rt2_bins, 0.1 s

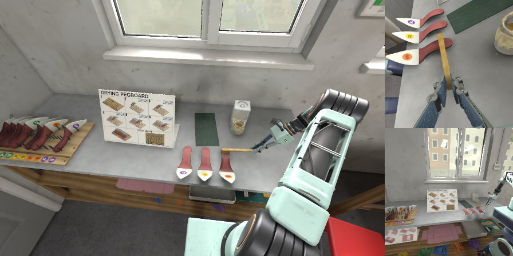R 499 -145 50, -18 65 -74, 98 4 -19, 13. Base. Head 6 49. Camera -3 143 762, 66 7 -75, 10 -99 0

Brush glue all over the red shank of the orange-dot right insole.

0 128 129 127 127 128 129 238 128 128 128 128 128
